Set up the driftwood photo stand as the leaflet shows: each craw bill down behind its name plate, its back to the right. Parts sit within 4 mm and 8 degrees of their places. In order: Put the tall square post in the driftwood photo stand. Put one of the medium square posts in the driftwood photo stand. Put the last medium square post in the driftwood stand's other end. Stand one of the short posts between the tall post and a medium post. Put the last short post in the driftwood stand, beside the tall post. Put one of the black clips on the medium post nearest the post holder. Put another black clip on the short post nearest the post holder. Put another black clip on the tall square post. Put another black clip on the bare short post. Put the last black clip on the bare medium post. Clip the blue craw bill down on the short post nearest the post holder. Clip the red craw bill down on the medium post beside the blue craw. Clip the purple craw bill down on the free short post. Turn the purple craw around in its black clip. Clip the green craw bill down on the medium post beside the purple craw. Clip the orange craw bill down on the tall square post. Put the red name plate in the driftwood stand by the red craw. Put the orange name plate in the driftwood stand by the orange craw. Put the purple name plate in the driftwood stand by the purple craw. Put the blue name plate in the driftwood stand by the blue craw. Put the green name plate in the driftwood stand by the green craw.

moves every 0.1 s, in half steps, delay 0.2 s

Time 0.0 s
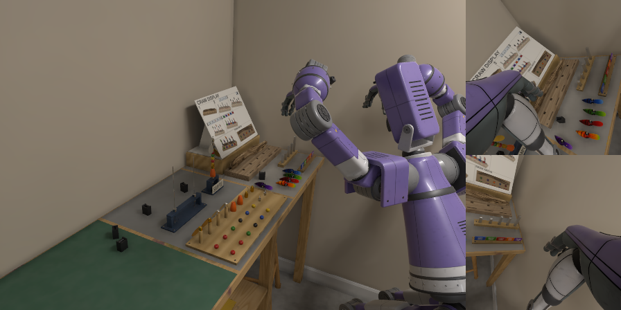C523 R656592610500600500462500592096t515488623i521606624m504606625r487607622e729585590 L564594576500600500538500408096t515512623i521394624m504394625r487393622e556571484

hold
Rm500498500
Ri498500500m500481499r500489501
Ri496500500m500456485r500458494
Ri495500500m502446462r502437467
Rm502461457r503452448
Ri498500500m502484471r502481459
Rr501497481
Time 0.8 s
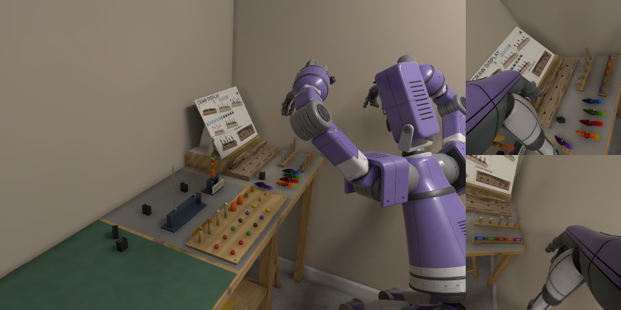C523 R656592610500600500462500592073t515488623i516604624m506547590r489542589e729585590 L564594576500600500538500408096t515512623i521394624m504394625r487393622e556571484

Rm500499494r500499493
Ri500499500m500500495r500500495
R500494500t500506502i500494502 L494500490
R500482500t500511501i500489501 L484500472
R499476498t500511501i500485501 L473500455
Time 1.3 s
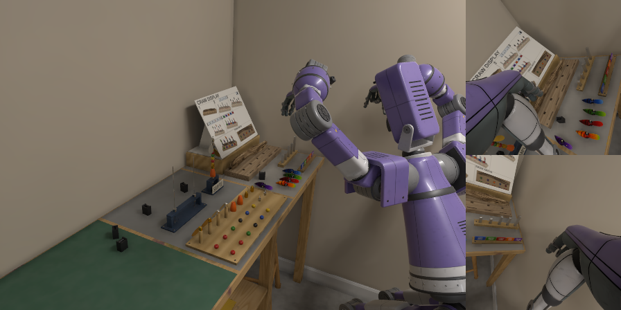C523 R656592610500600500462500592069t515489623i515603625m506543574r490540566e728585590 L564594576500600500538500408096t515512623i521394624m504394625r487393622e555571484

R499476498t500511500i500489500 L469500444
R500484500t500511500i500490500 L470500446
Rt500511500i500489500 L473500451
Rt500511500i500489500 L481500467
R500500500t500510500i500489500 L492500486
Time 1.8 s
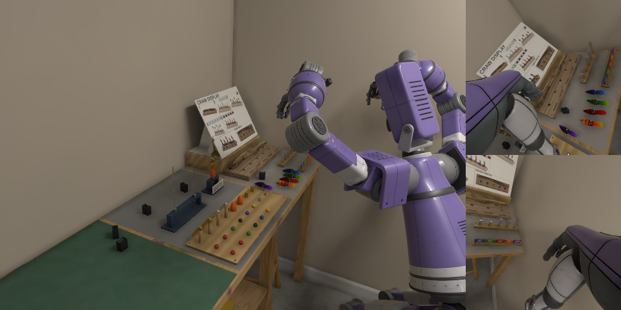C523 R656587610500600500462500592043t515506625i515585626m506543574r490540566e727583590 L557594564500600500538500408096t515512623i521394624m504394625r487393622e552578476

Rt500510500i500488500
Rt500509500i500494500
Rt500510500i500494500 L500500500
Rt500504499i500492498
Rt500500499i500498500
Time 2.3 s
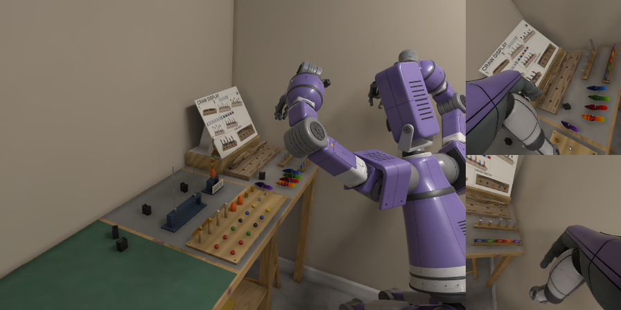C523 R656587610500600500462500592019t515522625i516569626m506543574r490540566e727583589 L555594561500600500538500408096t515512623i521394624m504394625r487393622e550580473

R500494500t500503500i499500500 L500494500
R502482499t501512497i501490497m500500499r500500498e491496508 L502482499e506478494
R501466497t500499500i499500500r500500499e487486513 L501466497e510458489
R501454497t500499500i500501500m500500501r500500501e485472509 L501452497e512446488
R502446499t500507499i501494499m500500499r500500499e486464504 L499446498501500502500e515442494
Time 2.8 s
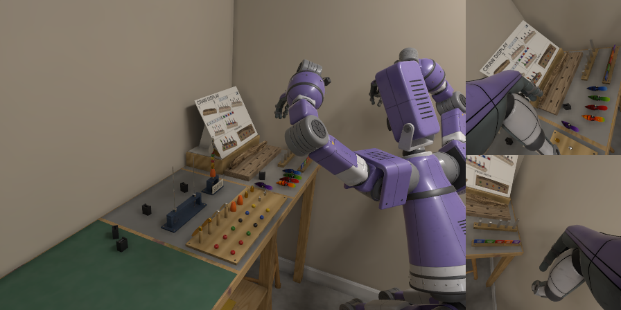C523 R656585610500600500462500592005t516532623i516560624m506543573r490540565e726582590 L556592561500600500538500408096t515512623i521394624m504394625r487393622e551579473

R500444500503500501500t500500501i500502501m500500501r500500501e487462501 L500446500e513444495
R500450500e490462499 L500450500e511448496
R500458500i499506501r500500501e495464499 L500458500e507452496
R500456500e496460498 L500456500e509450495
R500456500e496460498 L500458500e507452496
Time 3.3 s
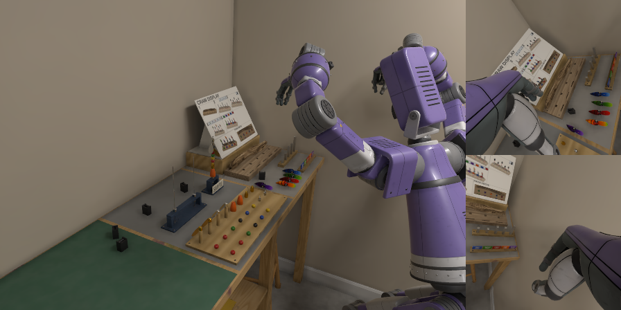C523 R656570610499600501462499592010t515529624i516564626m506543574r490540566e722571591 L556577560499600501538501408096t515512623i521394624m504394625r487393622e555562471

R500456500e495460496 L500456500e509450495
R500462500e496464498 L500460500e506452494
R500464500e498464497 L501462502e506452494
R499470503e501466497 L499468503e504454495
R498480504497500499500e502474499 L498480504499500498500e502460496
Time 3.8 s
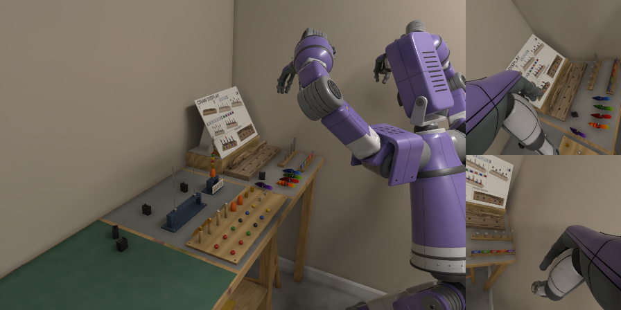C523 R656559610499600501462499592011t515528624i515565625m506543575r490540566e721561590 L556566560499600501538501408096t515512623i521394624m504394625r487393622e557549470

R499496505e499492503 L498498504
hold
R500502500
hold
hold
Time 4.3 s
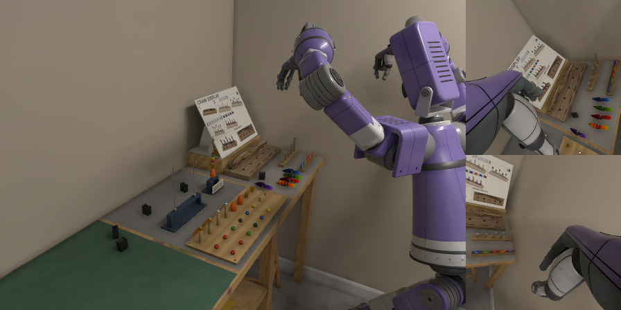C523 R656557611500600500462500592011t515528624i515565625m506543575r490540566e721559590 L555564561500600500538500408096t515512623i521394624m504394625r487393622e557544469

R500498500 B500500501
B503501507
B507502517
B512504530
B517506541
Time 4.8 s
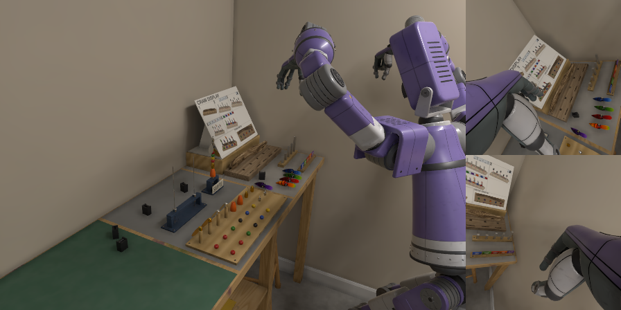C523 R653557611500600500460500592011t515528624i515565625m506543575r490540566e718559592 L554564559500600500540500408096t515512623i521394624m504394625r487393622e556544468

B520508550
B523509558
B526510566
B529512573
B531512577
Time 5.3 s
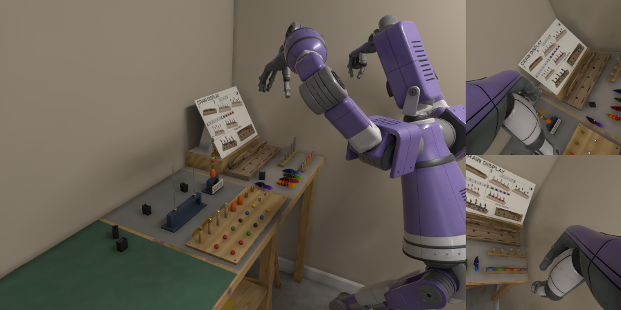C523 R626557614500600500445500584011t515528624i515565625m506543575r490540566e698559605 L536564547500600500555500416096t515512623i521394624m504394625r487393622e555544459

B532513581
B533513583
B532513582
B532513580
B530513577
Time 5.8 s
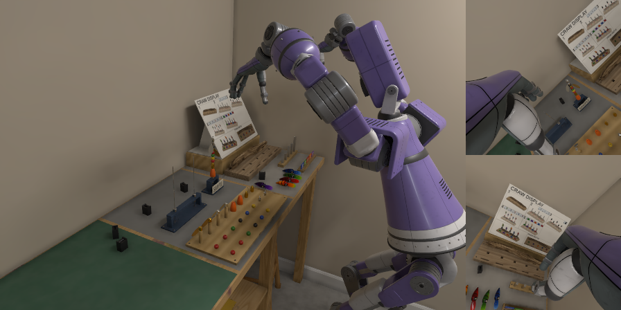C523 R574557608500600500422500563011t515528624i515565625m506543575r490540566e641558622 L510564517500600500578500437096t515512623i521394624m504394625r487393622e555544437

B528511570
B525510564
B522509556
B519507548
B515505538
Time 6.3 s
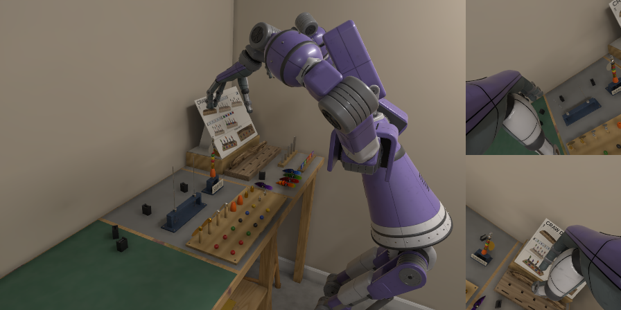C523 R536557592500600500409500541011t515528624i515565625m506543575r490540566e598558622 L497564487500600500591500459096t515512623i521394624m504394625r487393622e560544421

B510504526
B506502515
hold
hold
hold
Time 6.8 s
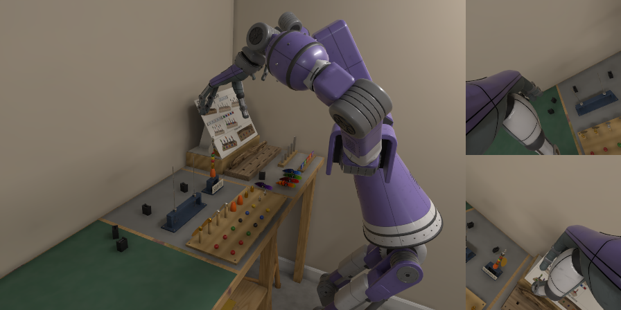C523 R524557584500600500406500533011t515528624i515565625m506543575r490540566e583558620 L494564476500600500594500467096t515512623i521394624m504394625r487393622e563544416

hold
hold
hold
R500502500
R499506498495500499500
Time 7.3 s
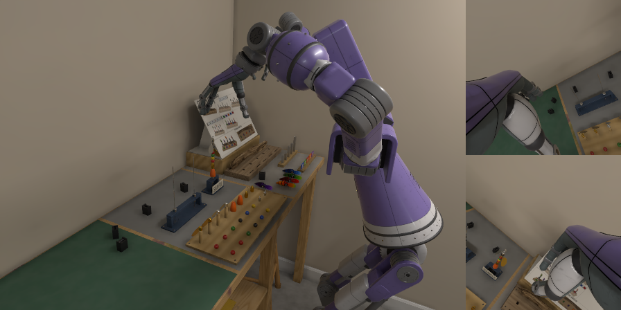C523 R524557584500600500406500533011t515528624i515565625m506543575r490540566e583558620 L494564477500600500594500467096t515512623i521394624m504394625r487393622e563544416

R496514498486500499500e509508511
R494520494478500499500e517512518
R495528491471502499500e519516521
R496534486461504497500e525524527
R497536483453506495500e532526530
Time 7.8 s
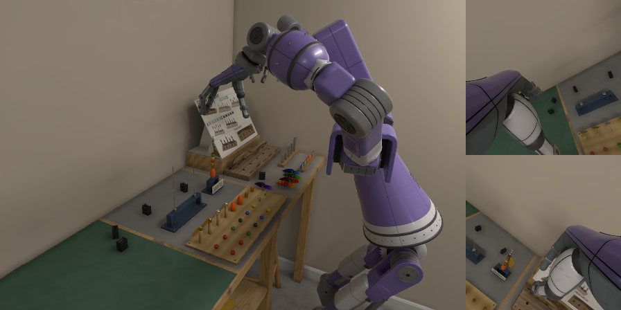C523 R524560583501599489406504533011t515528624i515565625m506543575r490540566e585560622 L494564477500600500594500467096t515512623i521394624m504394625r487393622e563544416

R500538481444508492500e538530533
R504534479434514490500e541534534
R507530477423518488500e548544537
R507520480414524481500e556546536
R506508487404530476500e564546534
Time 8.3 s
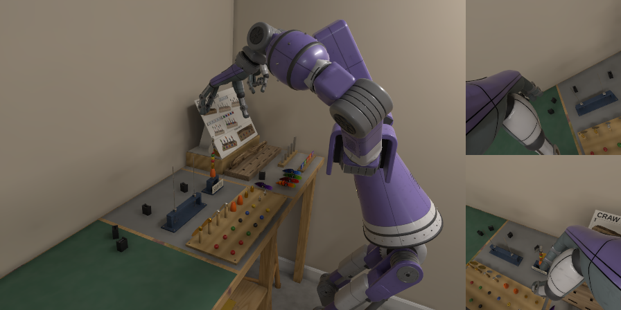C523 R524569576503582443410527534011t515528624i515565625m506543575r490540566e593567629 L494564477500600500594500467096t515512623i521394624m504394625r487393622e563544416

R503494501396538469500e571544530
R499484522385546464500e581546526
R490478550377552457500e588550522
R483480585372556453500e590550514
R478490620366562447500e594548509
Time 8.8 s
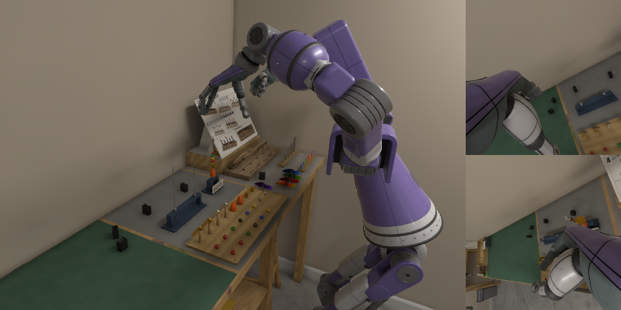C523 R524565575486503401432572512011t515528625i515565625m506543575r490540566e610579638 L494564477500600500594500467096t515512623i521394624m504394625r487393622e563544416

R479514657361568446500e598544500
R490546690354574442500
R510586713351576444500
R537632722349582446500e606526474
R573670708353584448500e599524467 Le498504501
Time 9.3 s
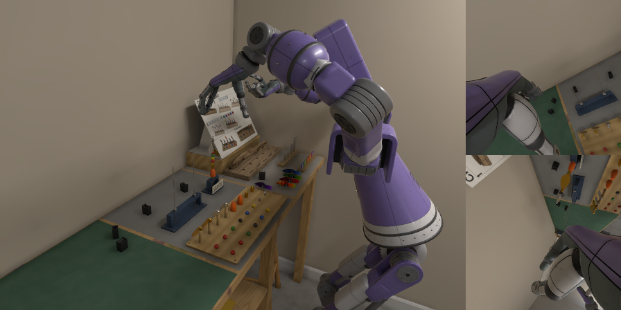C523 R517567616424438480457570443011t515528625i515565625m506543575r490540566e635591639 L494564477500600500594500467096t515512623i521394624m504394625r487393622e563544416

R610700686353588452500e597520463
R634690644365590464500
R637668598379586469500
R623618562397582480500
R601572537414574488500
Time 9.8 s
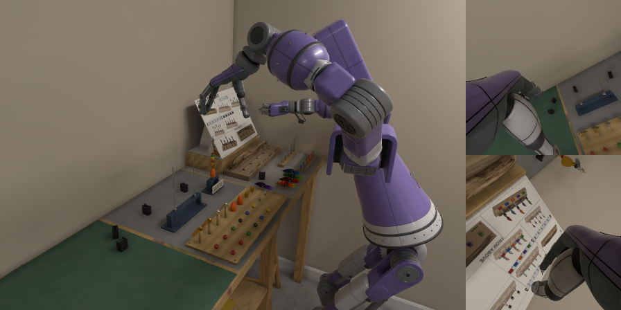C523 R543615667441517579420504440011t515528625i515565625m506543575r490540566e660596630 L494564477500600500594500467096t515512623i521394624m504394625r487393622e563544416

R577534520431566494500
R562514507442558497500
R555502498451552499500
R550500491455548499500
R547500486460544498500
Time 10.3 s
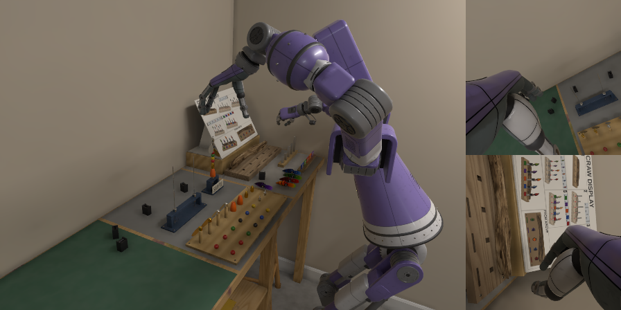C523 R570632673494577564401488505011t515528625i515565625m506543575r490540566e669596625 L494564477500600500594500467096t515512623i521394624m504394625r487393622e563544416

R541498483467536499500
R535498481473532497500
R529498483477526497500
R522498487482520497500
R517498490487514498500
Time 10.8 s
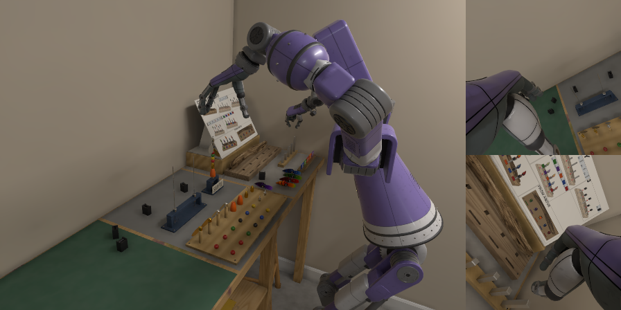C523 R581632667512592538408496539011t515528625i515565625m506543575r490540566e670595624 L494564477500600500594500467096t515512623i521394624m504394625r487393622e563544416

R509500492492510498500
hold
hold
hold
R505510516
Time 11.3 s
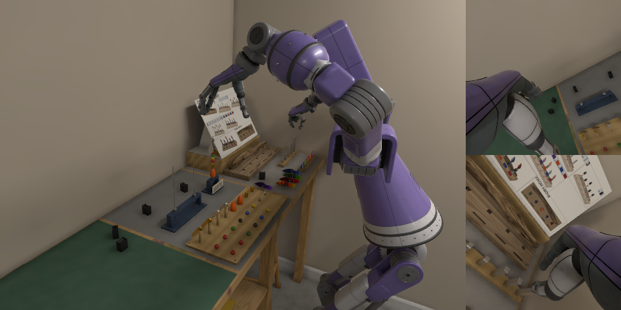C523 R583632665516594530411500546011t515528625i515565625m506543575r490540566e670595624 L494564477500600500594500467096t515512623i521394624m504394625r487393622e563544416

R508520533
R509534550
R510544559
R512556572
R513562573500502500500
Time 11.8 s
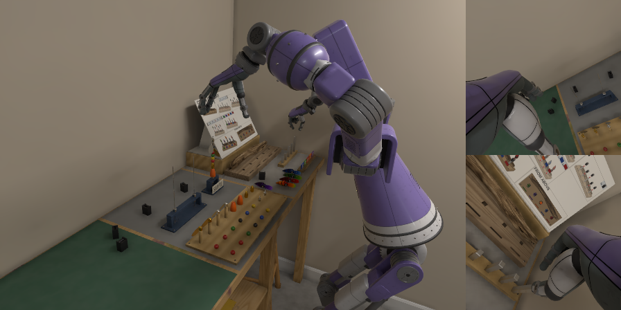C523 R585638675516594530411500546011t515528625i515565625m506543575r490540566e669594624 L494564477500600500594500467096t515512623i521394624m504394625r487393622e563544416

R512560556e486508511
R507558535
R502544515
R501534502
R500516500
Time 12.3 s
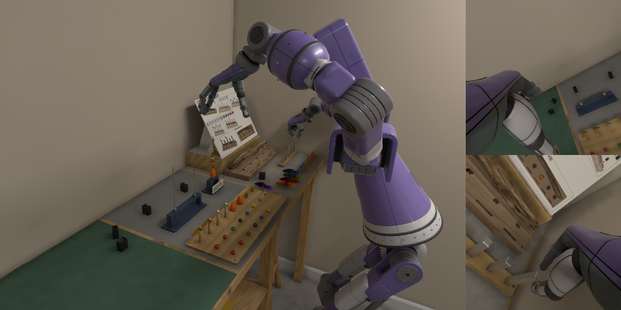C523 R587653687517594530412501547011t515528625i515565625m506543575r490540566e666595627 L494564477500600500594500467096t515512623i521394624m504394625r487393622e563544416

hold
R500500500
hold
Rt500504500i500498500
Rt499506500i500496500
Ri500495500
Rt500505500i501495500
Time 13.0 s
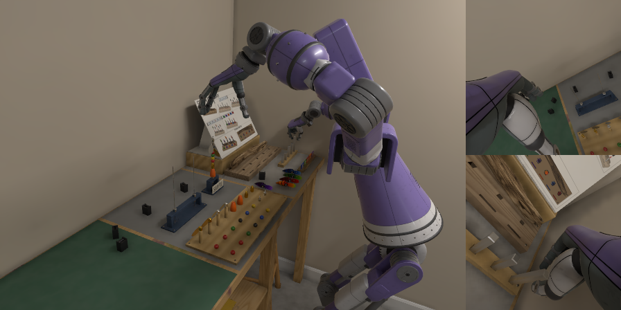C523 R587655687516594530412500547008t515530625i515564625m506543574r490540566e665595627 L494564477500600500594500467096t515512623i521394624m504394625r487393622e563544416

Rt500505500i500495500
Rt500503500i500497500
Rt501504498i501496498m500500499r500500499
Rt501508497i501492497m500500497r500500497
R500498500t501509497i501492497
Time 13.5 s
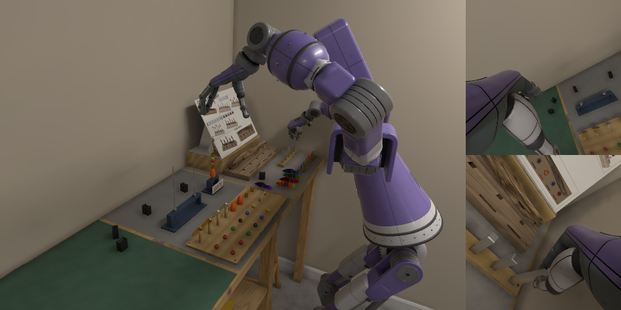C523 R587655687516594530412500547001t515535625i516559626m506543574r490540566e665595627 L494564477500600500594500467096t515512623i521394624m504394625r487393622e563544416

R500484500m500500497r500500497
R497470499m500500497r500500497
R485458498505500501500m500500497r500500497
R467452492509500504500m500500497r500500497
R441458472514500503500
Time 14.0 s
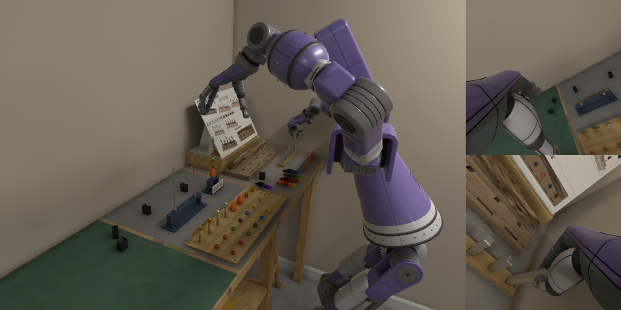C523 R587651687516594530412500547000t515536624i516558625m506544570r490540561e666595627 L494564477500600500594500467096t515512623i521394624m504394625r487393622e563544416

R421470454516500504500m500500497r500501497
R411484441517500506500e459506525
R415492434517500506500m500500497r500501498
R418496428517500506500
R420502424516500504500m500501498r500501499
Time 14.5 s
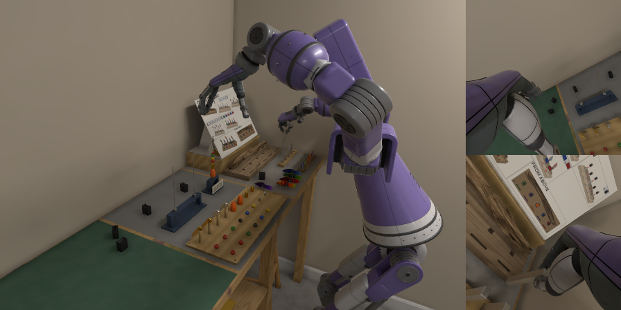C523 R569643677512590543412490546000t515536624i516558625m506544566r490541557e660594631 L494564477500600500594500467096t515512623i521394624m504394625r487393622e563544416

R422508423516500504500
R422508420517500506500
R428512422516500507500
R432516424515500505500
R443518436514500503500e406504510
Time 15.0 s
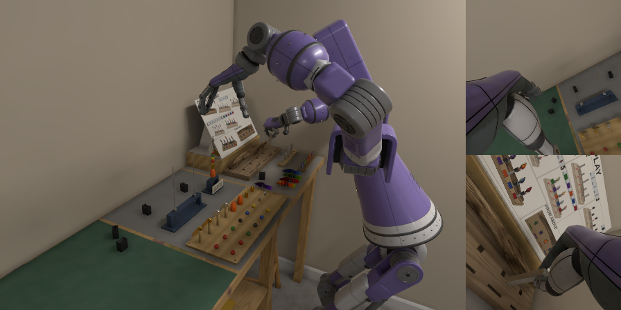C523 R549644658508582556413479544001t515536624i516558625m507545564r490542556e641595638 L494564477500600500594500467096t515512623i521394624m504394625r487393622e563544416

R455520448511500503500e420506503
R471518466508500502500
R486520480505500501500
R495512491
hold
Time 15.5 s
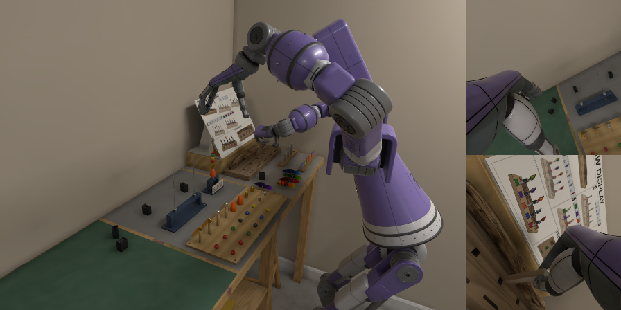C523 R537648645506576564414472542001t515536624i516558625m507545564r490542556e620597640 L494564477500600500594500467096t515512623i521394624m504394625r487393622e563544416

hold
hold
hold
hold
R501504502
